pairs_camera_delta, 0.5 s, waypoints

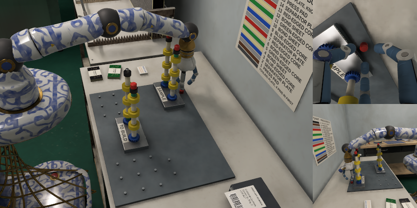R 117 -92 1379, -2 73 68, 74 47 -48, 39, tips 0 -27 147, 24 14 147, -24 14 146. Base. Camera 913, 4 -74 -67

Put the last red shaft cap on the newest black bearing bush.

position x=-1 y=+4 z=+2 rotation rx=+0.1 ry=-0.1 rz=+0.1 grip=-4 thumb thumb_x=+0 thumb_y=+3 thumb_z=-1 index index_x=-4 index_y=-2 index_z=-1 middle middle_x=+3 middle_y=-2 middle_z=-1
